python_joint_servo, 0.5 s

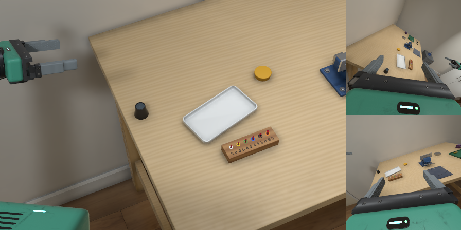R joints 15 47 2 118 -91 51 -24, 595 -285 246, 66 73 -20, 73 -68 -7, 110. L joints 17 31 32 129 -105 86 6, 522 385 307, 81 -51 -28, -42 -85 33, 110. Torso joints 645. Camera 52 -239 1062, 48 36 -80, 55 -84 -5
right.servo_j([0.255, 0.815, 0.032, 2.053, -1.580, 0.890, -0.415])
right.gripper.move(0.110)
left.servo_j([0.293, 0.542, 0.562, 2.246, -1.841, 1.503, 0.099])
left.gripper.move(0.110)
torso.move(0.645)

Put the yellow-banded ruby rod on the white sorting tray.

right.servo_j([0.256, 0.815, 0.031, 2.052, -1.580, 0.890, -0.415])
left.servo_j([0.291, 0.527, 0.471, 2.265, -1.918, 1.479, 0.107])
left.gripper.move(0.089)
